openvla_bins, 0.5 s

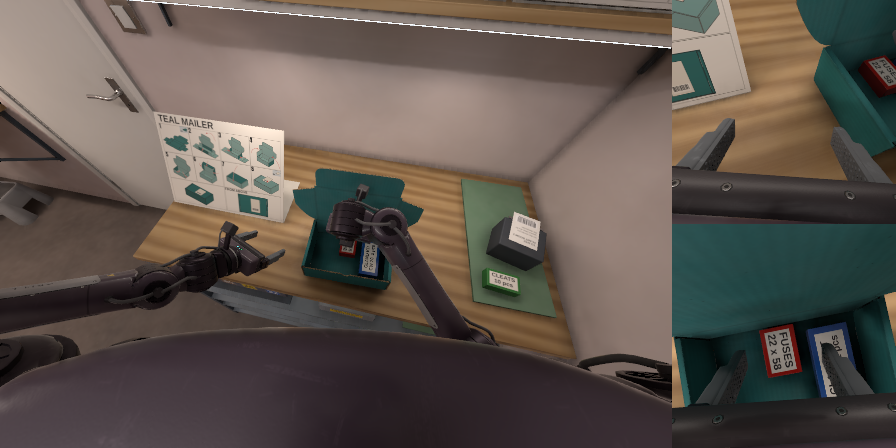R 46 27 668, 11 16 98, 96 25 -14, 73. L -197 56 668, 42 -20 88, 82 49 -28, 95. Base. Head 3 58. Camera 692, 0 -53 -85

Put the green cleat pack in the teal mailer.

179 142 99 149 166 184 179 128 128 128 128 128 128 221 128 128 128 128 128
